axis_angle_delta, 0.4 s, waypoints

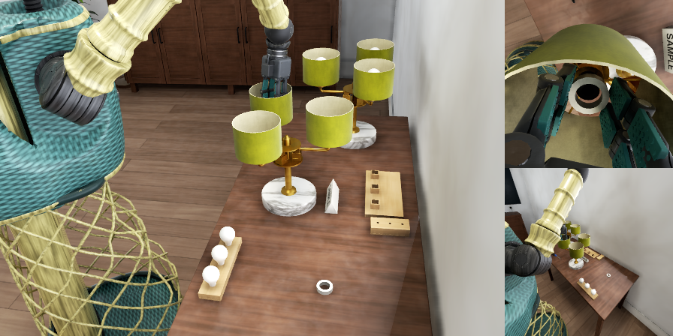R 656 -138 298, -17 -5 -98, 28 -96 0, 38. Base. Camera 0 -1370 937, 35 77 -53, 89 -46 -7

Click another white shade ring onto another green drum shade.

position: -0.3 0.0 -0.5; rotation: 0.34 -0.94 0.00 0.7; gripper: 2.8
base: 0.0 0.0 0.0
